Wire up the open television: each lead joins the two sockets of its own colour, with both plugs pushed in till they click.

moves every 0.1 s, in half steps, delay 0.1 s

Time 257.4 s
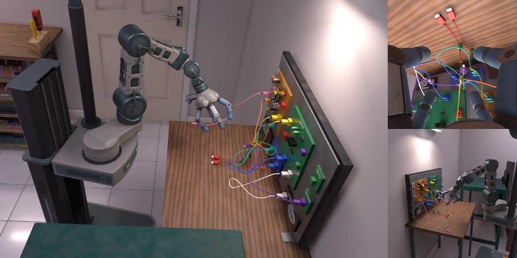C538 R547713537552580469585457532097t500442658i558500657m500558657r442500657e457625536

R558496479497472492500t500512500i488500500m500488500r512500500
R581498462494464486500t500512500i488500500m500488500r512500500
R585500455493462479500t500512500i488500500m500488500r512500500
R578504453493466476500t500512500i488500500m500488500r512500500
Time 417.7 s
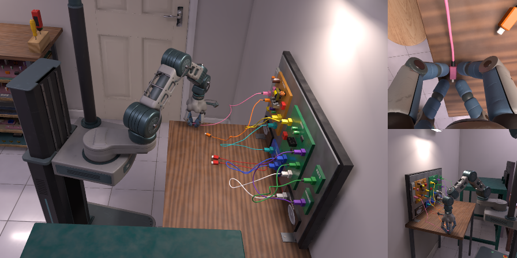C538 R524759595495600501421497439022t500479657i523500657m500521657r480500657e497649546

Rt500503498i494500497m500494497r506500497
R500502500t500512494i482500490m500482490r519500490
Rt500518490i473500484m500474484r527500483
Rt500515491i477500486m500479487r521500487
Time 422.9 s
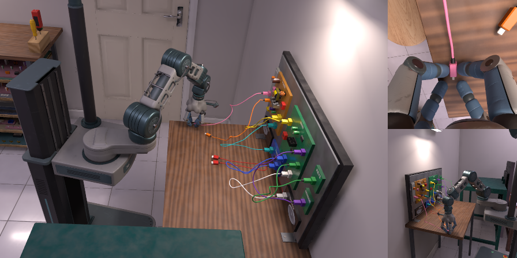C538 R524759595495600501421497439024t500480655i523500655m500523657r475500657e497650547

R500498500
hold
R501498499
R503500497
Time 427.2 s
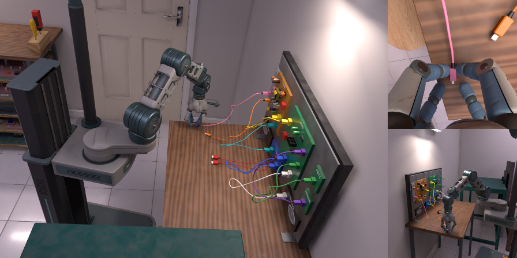C538 R527758594498600501419499442029t500483659i520500658m500530658r469500657e497649546

R500494486501538507500t500508497i482500491
R499496484501540507500
R500498483503540506500t500501498i495500500
R499500484504540507500t500501496i492500499
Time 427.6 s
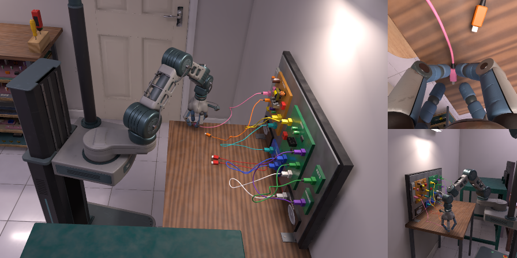C538 R527756591494600503406495467028t500484659i519500658m500530658r469500657e498647543

R499502482506540508500t500502495i488500498
R500502480507540510500t500504495i485500496
R500506483510534513500t500507496i482500493
R499512490516528516500t500509498i482500491
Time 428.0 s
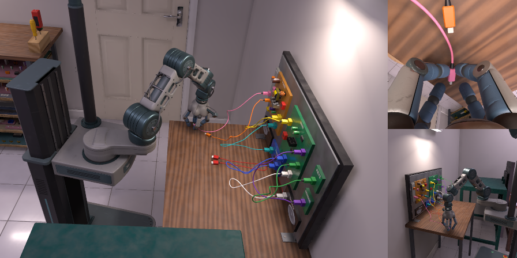C538 R526757587490599510401490495030t500482656i518500660m500530658r469500657e500645538

R499512496521518521500
R497506500527508524500
R497506503531502528500t500505500i500500497
R496506504532500530500t500507500i502500498
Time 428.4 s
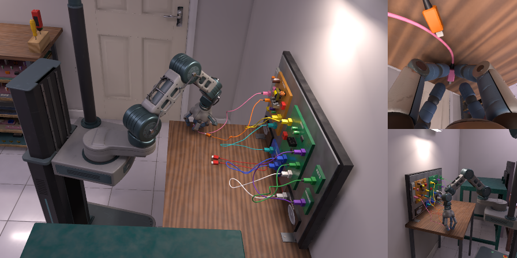C538 R526758587477594527403475504030t500481658i516500659m500530658r469500657e506647532

R496506504532500530500t500510499i503500498
R493506504534498528500t500511497i498500496
R496508504532498527500t500511495i493500496
R497508503531500526500t500508494i487500497
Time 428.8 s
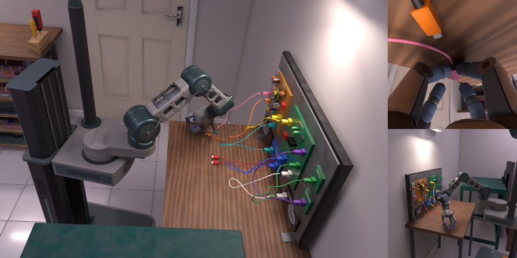C538 R525757588459579546410456496025t500486659i522500657m500530658r469500657e517656525

R496506504527500521500t500505492i490500500
R493504507517500514500t500502493
R491506508510498507500t500501493i490500500
Rt500501497i489500499
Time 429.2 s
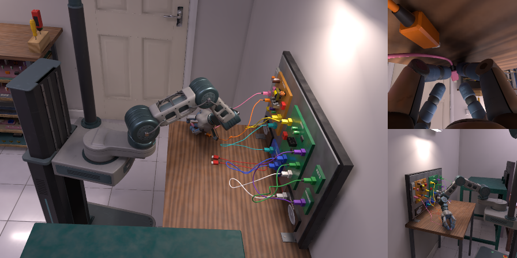C538 R525757588451566557416446489026t500485655i521500659m500530658r469500657e525666521

R499504501t500502501i486500496
R499504501500500500500
hold
hold
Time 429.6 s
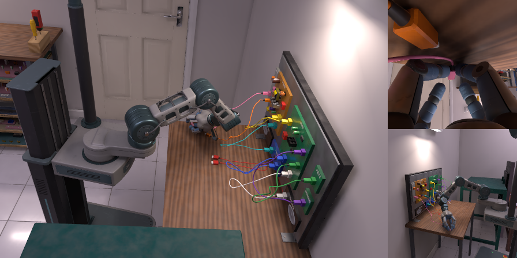C538 R524757589449564558417445488029t500482656i518500661m500530658r469500657e526667521

hold
Rt500504501i501500497m500490500r510500501
Rt500506502i505500498m500491501
Rt500508502i508500499m500491501r509500501
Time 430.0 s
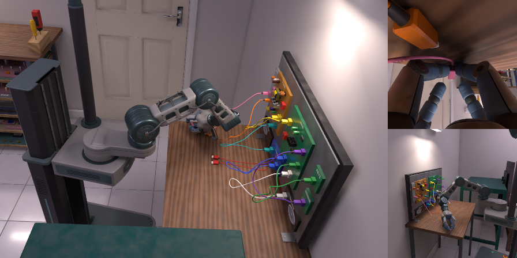C538 R524757589450564558417445488026t500482658i519500660m500527658r473500658e526667521

Rt500510500i503500498m500490501r510500501
Rt500510497i497500496m500489499r511500499
Rt500508494i491500496m500487497r512500497
Rt500502493i486500497m500490497r509500497
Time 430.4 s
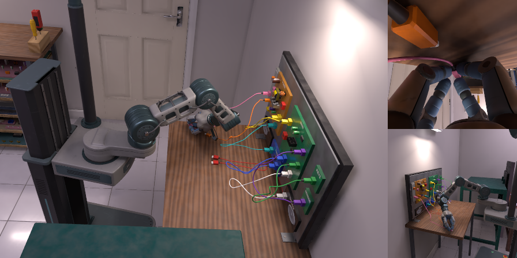C538 R524757589449564558417445488009t500487660i522500657m500515658r485500658e526667521

Rt500494496i490500501m500487496
Rt500493495m500486495
Ri490500500m500493497
Rt500501498i487500496m500498498
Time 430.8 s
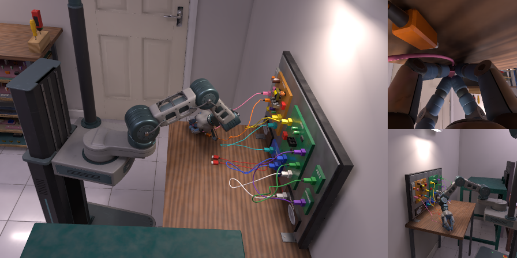C538 R524757589449564558417445488009t500480655i518500660m500508657r488500658e526667521

Rt500506502i487500494
hold
Ri503500498m500499499
Ri508500499r506500498
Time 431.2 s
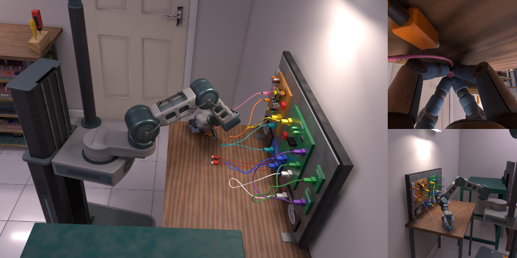C538 R524757589449564558417446488010t500480658i515500659m500509657r487500658e526667521

Ri510500499
Ri505500498
Ri500500498m500498499
Ri495500499
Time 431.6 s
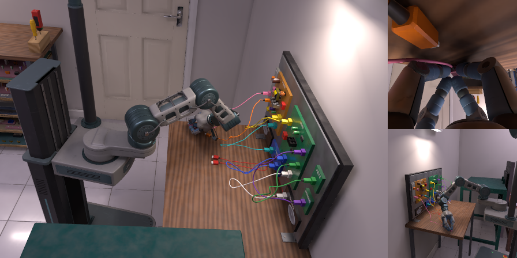C538 R523757590449564558417446488008t500483657i521500657m500510657r488500658e526668521

Rt500498501i497500501m500504500r499500499
Rt500487500i508500501m500519500r484500499
Rt500485500i510500500r484500499
R500500500t500485500i512500501
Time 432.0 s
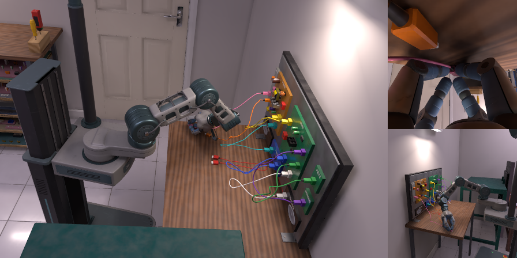C538 R523757589449564558417446488021t500479656i521500657m500518657r482500658e526668521

Rt500488501i511500501
Rt500489502i510500501
Rt500494502i502500500m500497499r504500499
Rt500504499i488500496m500486494r515500494
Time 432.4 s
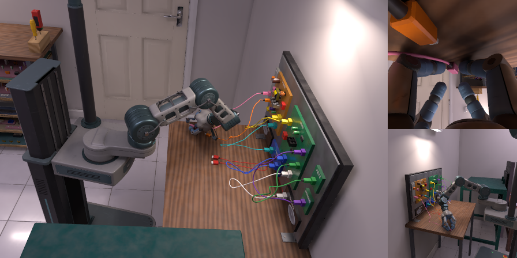C538 R523757589449564558417446487038t500472655i528500656m500528657r472500657e526667521

Rt500514495i474500489m500473487r528500486
Rt500522489i463500478m500464477r536500476
Rt500517492i475500485m500476485r524500485
R500498500500498500500t500510496i486500493m500490495r509500495
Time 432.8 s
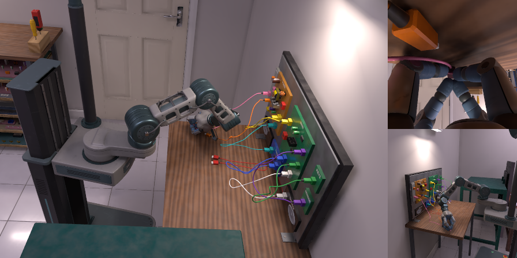C538 R524757589449564558417446488012t500479653i513500651m500510649r492500649e526668521

R500496500499496499500t500504500i495500498m500498500r501500501
R499496501499490496500t500499502i503500502m500506504r493500504
R497494503496480493500t500494503i511500504m500513506r487500506
R496494504493472493500i510500504r488500505
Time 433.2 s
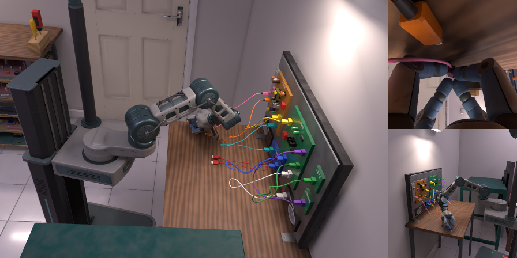C538 R523757589448566554417447484018t500476655i515500653m500513652r488500652e525667522

R494494506493468493500t500497502i506500503m500508504r492500504
R494498506493468490500t500498502i508500503m500508503r492500503
R496498504493470490500t500499501m500506502r492500502
R496500501494476494500i505500501m500505501
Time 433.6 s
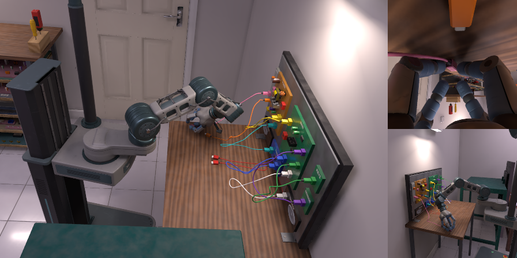C538 R522756590442572538419451468034t500472658i525500657m500525657r477500657e525669528

R496502501496484496500
R499502501497492497500
hold
hold
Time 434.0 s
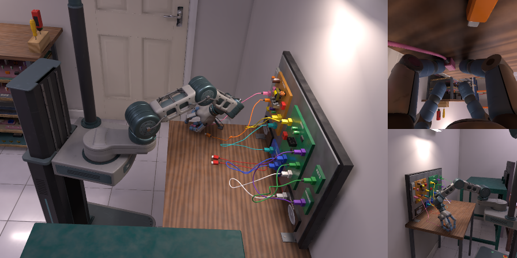C538 R522756590440574530421453461038t500472658i528500658m500528658r471500658e525671532

hold
R501498499500494497500
R504498499500488494500
R507498501499482493500
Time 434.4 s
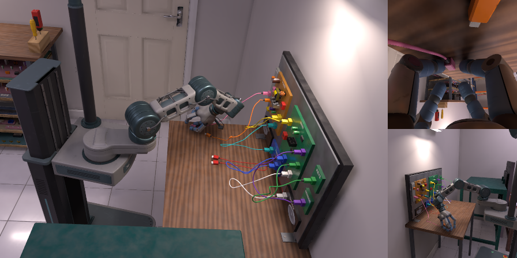C538 R522756590441575528422454459038t500472658i528500658m500528658r471500658e525671533

R508500500499478493500
R508502500497476492500
R508502500497478492500
R506502500499482493500
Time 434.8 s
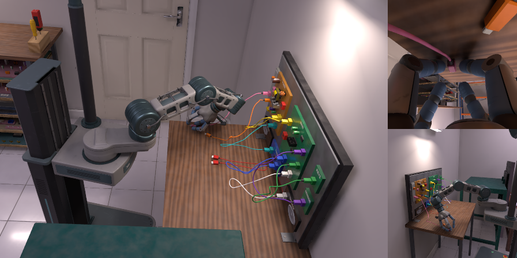C538 R523756590441578520426457449038t500472658i528500658m500528658r471500658e525674537

R503504500499488496500
R501502499
hold
hold
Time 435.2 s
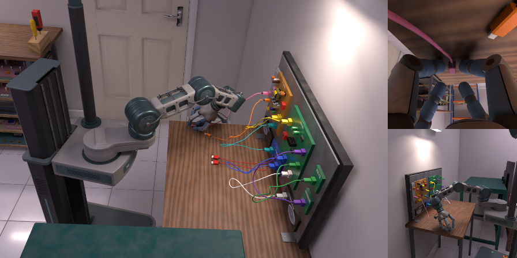C538 R524757590442581513429459442037t500472657i528500657m500528658r471500658e524676540

hold
R500504500499498499500t500510500i490500500m500494500r511500500
Re499496507
R500504500500498500500t500505500i495500500r506500500
R500502500t500503500i496500500m500494500r504500500
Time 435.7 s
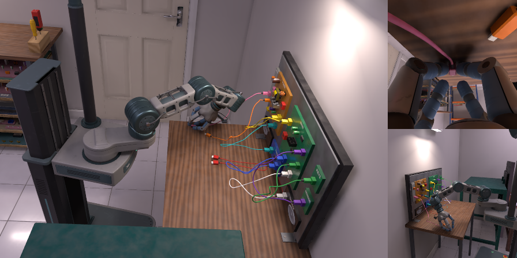C538 R525757589443581512430459442025t500480658i521500658m500524658r480500658e524676541

R500504500i498500499m500498499r502500499e499496504
Rt500511495i484500493m500485493r516500492
Rt500519489i473500483m500474484r528500483
R500504500t500519489i471500482m500474484r527500483
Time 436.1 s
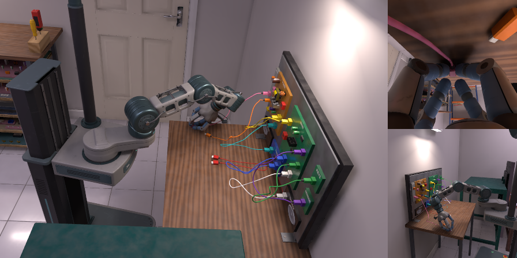C538 R525758590442581512430459442014t500482657i518500657m500515655r488500654e524675542

Rt500516491i475500485m500485490r515500490
Rt500510495i484500491m500493496r506500496
Rt500508496i487500493m500497498r503500498
Rt500506498i490500496m500499500r501500500
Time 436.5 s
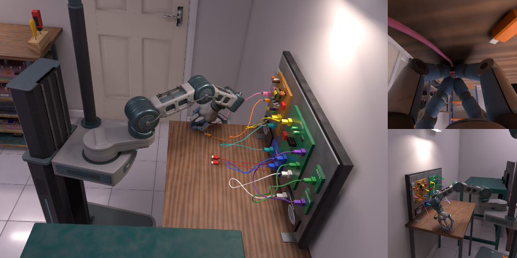C538 R525758590442581512430459442010t500483656i517500656m500511653r492500652e524676542

R500500500t500508496i487500494m500496498r504500498
R500498500t500511494i483500491m500492495r508500495
Rt500513494i481500490m500489494r510500494
R500498500t500509496i485500492m500494497r506500497
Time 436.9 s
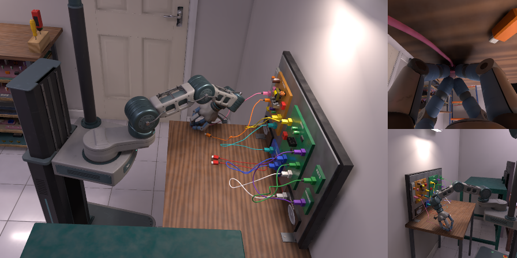C538 R525758590442581512430459442011t500482656i518500657m500512653r492500652e524676542

Rt500506498i490500495m500499500r501500500
Rr500500501
Rt500506497m500499499
Rt500506497i491500495m500499499r500500499
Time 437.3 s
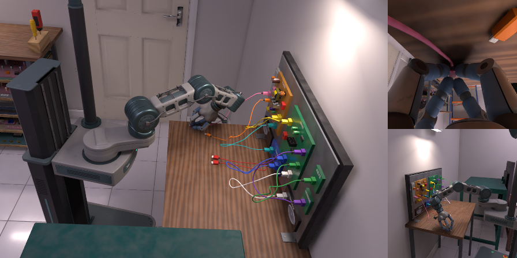C538 R525758590442581512430459442012t500482657i518500657m500513654r491500653e524675542

Rt500505497i492500496m500500499r500500499
Rt500508496i487500493m500495497r504500497
Rt500513493i479500489m500488493r511500493
Rt500515493i477500487m500485492r514500492
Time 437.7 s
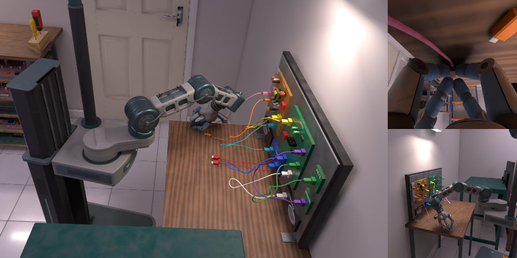C538 R525758590442581512430459442012t500482656i518500657m500513653r491500653e524675542

Rt500515492i476500486m500485491r513500491
Rm500486492
Ri477500487r512500492
Rm500487492r511500493
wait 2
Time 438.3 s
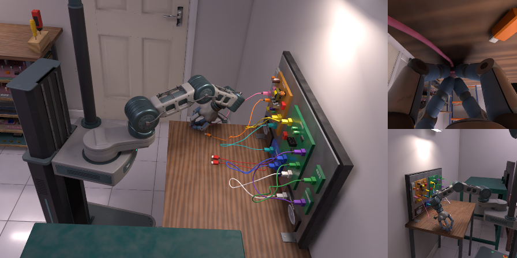C538 R525758590442581512430459442009t500483656i518500656m500511652r494500652e524675542

Rt500515492i476500486m500485491r513500492
hold
hold
Ri475500485r513500491
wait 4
Rt500514493m500509505r486500506
hold
hold
Rm500504502
hold
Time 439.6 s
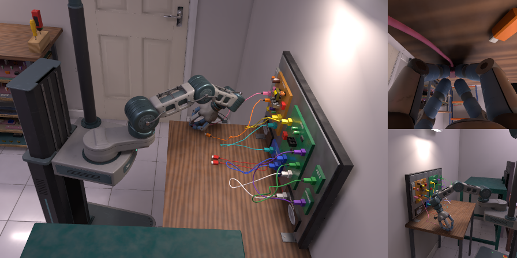C538 R525758590442581512430459442017t500483656i517500656m500519657r482500657e524675542

hold
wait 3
R499494501496506490500e483458486
R497490503492510477500
R496486499487514465500
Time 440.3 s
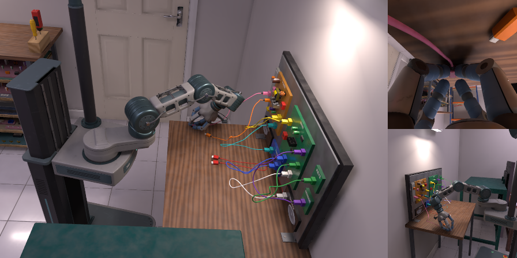C538 R525758590443581512429459442018t500483656i517500656m500520657r480500657e523673541

R494486500483518458500
R494486503482520453500
R494486503480522449500e408430504
R494488503479520448500e411440524
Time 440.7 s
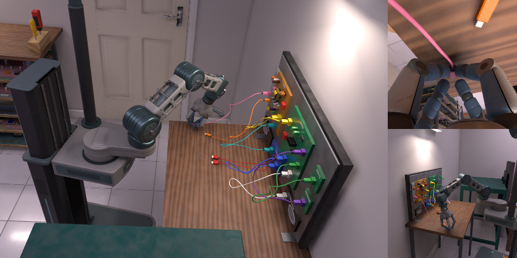C538 R524755590470595508413477457018t500483656i517500656m500520657r480500657e508657536

R496490504477520449500
R499494504475520452500
R499498504472520452500
R499504504470518450500
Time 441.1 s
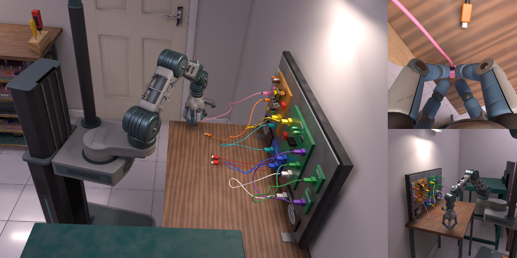C538 R525754590505600494404504472018t500483656i517500656m500520657r480500657e492648542

R499508507470516450500
R499510504475516458500
R499510504477514466500
R499514501486508477500
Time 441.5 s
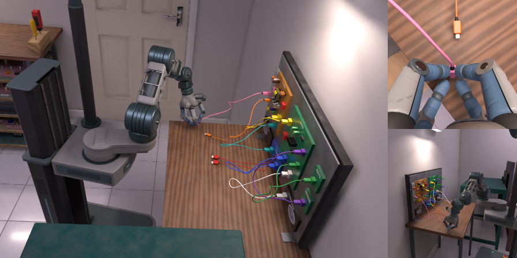C538 R526754589535590473407530481018t500483656i517500656m500520657r480500657e480652558

R497520503
R496516504500502500500
R493510507503500506500
R490504510508500511500
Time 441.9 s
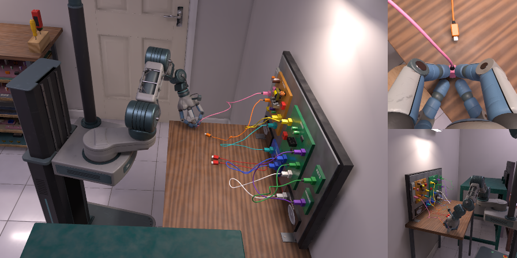C538 R526757590541585467409538483018t500483656i517500656m500520657r480500657e477657565

R489504508514500517500
R492504506517500523500
R493502504517498523500
R497502503511500514500
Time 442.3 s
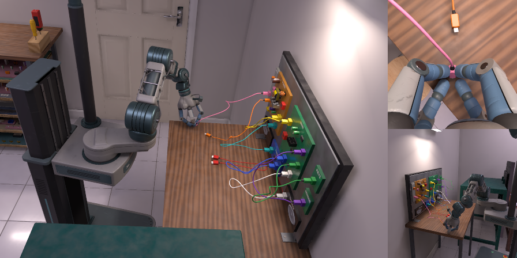C538 R524757591535590472406532485018t500483656i517500656m500520657r480500657e480654560

hold
hold
hold
R499502499501500501500
